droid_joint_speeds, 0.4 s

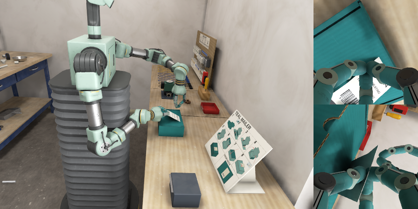R joints 4 13 -46 113 15 -34 28, 425 99 123, 66 71 -23, 34 -1 94, 0, tips 0 -7 146, 6 4 145, -5 4 146. L joints 77 35 -89 98 -134 102 31, 503 167 144, 0 0 -100, 100 -2 0, 0, tips 0 8 147, 7 -3 146, -6 -3 147. Torso joints 464. Base. Camera 294 -1084 721, 5 91 -42, 100 -3 6

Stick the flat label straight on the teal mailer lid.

[0.11, -0.03, 0.04, 0.07, 0.42, -0.55, 0.33, 0.94, 0.000, 0.000, 0.000, 0.000, 0.000, 0.000, 0.000, 0.000, 0.000, -0.16, -0.29, -0.05, -0.16, -0.14, -0.09, 0.20, 1.00, 0.000, 0.000, 0.000, 0.000, 0.000, 0.000, 0.000, 0.000, 0.000, 0.000, 0.000, 0.000, 0.000]
